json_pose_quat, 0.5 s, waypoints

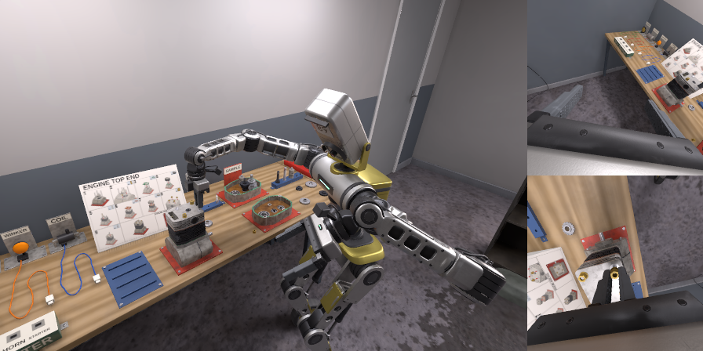R 565 -169 255, 0 1 -100, -35 94 1, 13. L 404 347 422, 80 -17 -58, -21 -98 0, 110. Base. Camera 612 797 893, -27 -84 -47, -96 29 4
{"right": {"position": [0.565, -0.169, 0.255], "rotation": [0.001, -0.177, 0.984, 0.003], "gripper": 0.013}, "left": {"position": [0.404, 0.347, 0.422], "rotation": [0.050, 0.883, -0.091, 0.458], "gripper": 0.110}, "base": [0.000, 0.000, 0.000]}

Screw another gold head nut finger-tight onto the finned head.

{"right": {"position": [0.566, -0.169, 0.239], "gripper": 0.000}, "left": {"position": [0.404, 0.347, 0.421]}}
